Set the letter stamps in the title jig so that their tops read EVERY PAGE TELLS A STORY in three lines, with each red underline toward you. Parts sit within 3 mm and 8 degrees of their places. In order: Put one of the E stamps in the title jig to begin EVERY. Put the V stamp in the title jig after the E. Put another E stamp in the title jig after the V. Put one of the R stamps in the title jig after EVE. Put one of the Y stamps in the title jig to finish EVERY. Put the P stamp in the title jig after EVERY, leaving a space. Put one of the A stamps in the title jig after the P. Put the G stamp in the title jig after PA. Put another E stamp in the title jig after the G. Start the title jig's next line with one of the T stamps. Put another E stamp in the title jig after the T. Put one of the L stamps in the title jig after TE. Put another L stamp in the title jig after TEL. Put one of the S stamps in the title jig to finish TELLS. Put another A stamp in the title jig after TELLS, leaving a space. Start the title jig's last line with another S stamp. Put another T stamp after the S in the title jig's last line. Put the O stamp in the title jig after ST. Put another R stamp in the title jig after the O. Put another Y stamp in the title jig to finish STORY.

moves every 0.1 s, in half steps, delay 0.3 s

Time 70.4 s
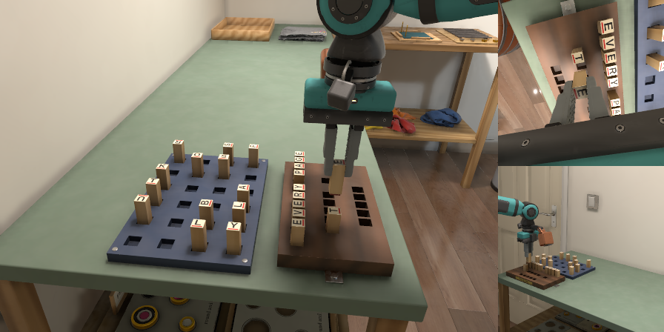C529 R532569371500600500401500512017

R502576500
R502560500
R502546498
R502528498
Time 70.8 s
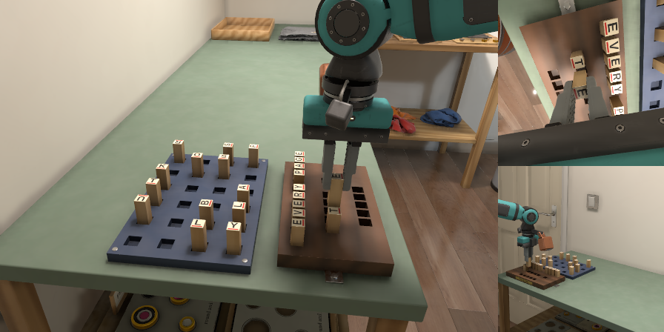C529 R532578371500600500401500512017

hold
hold
hold
R502498500500500500513
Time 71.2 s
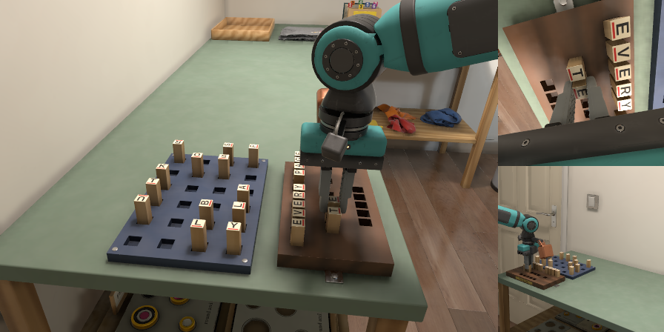C529 R532586371500600500401500512017

hold
R502498500
hold
R502492498
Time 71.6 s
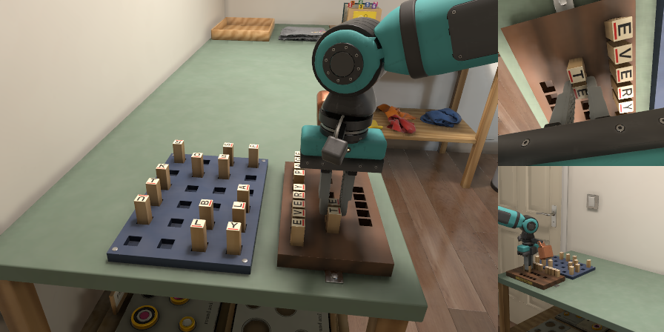C529 R532586371500600500401500512030

R502470498
R498446500
R478434498
R450440496
R412456493
